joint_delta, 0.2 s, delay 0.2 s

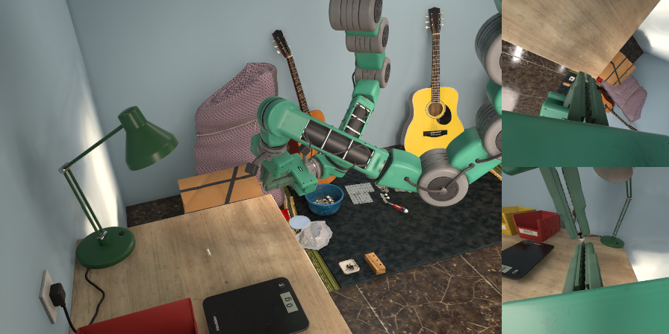R joints -36 -50 6 117 56 44 84, 357 -143 1054, 100 3 1, 2 -93 38, 4. L joints -39 -7 35 88 152 126 11, 351 -135 1072, 2 -38 -93, 20 -91 38, 4. Torso joints 460. Base. Camera 757 773 1721, -32 -79 -52, -90 43 -9

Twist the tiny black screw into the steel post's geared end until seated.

R500500500500500501500497 L499502499498500499501496 B500500500
